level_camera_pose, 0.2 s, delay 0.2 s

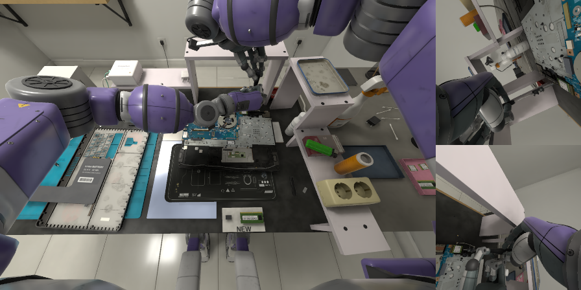R 118 300 396, 49 81 -32, 56 -2 83, 5, tips 14 37 123, 24 56 124, 7 59 124, -10 43 56. L 127 357 402, 35 14 93, -94 6 34, 0, tips 17 -38 106, 19 -56 109, 7 -45 63, -10 -43 56. Base. Head 0 63. Camera 500, 0 89 46, 100 0 0
R529575349549581468556498583005t500500500i500500500m500500500r500500500 L532589350535514593406506534000t500500500i500500500m500500500r500500500 B500500500 E500500

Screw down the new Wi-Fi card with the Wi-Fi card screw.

R529576349540582459573499568000t507523490i499497499m499486493 L532590350554514583416505554000t505473478i507528475 E500499
